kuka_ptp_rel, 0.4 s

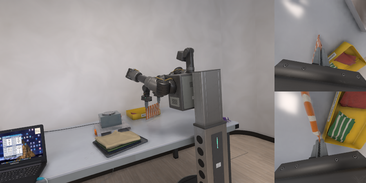R joints 106 -8 -127 52 -59 32 39, 668 -26 167, 11 6 -99, 88 46 13, 3. L joints 112 21 -119 102 -68 8 107, 551 192 168, 12 7 -99, 87 47 14, 3. Torso joints 705. Base. Camera -987 896 545, 92 -37 -12, -38 -92 -11

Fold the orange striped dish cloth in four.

R: PTP_REL {A1 -0.62, A2 5.81, A3 4.39, A4 12.03, A5 1.62, A6 -9.89, A7 4.29}
R: GRIP(5.7)
L: PTP_REL {A1 -1.95, A2 -0.79, A3 0.27, A4 4.64, A5 0.29, A6 -4.95, A7 5.31}
L: GRIP(5.2)
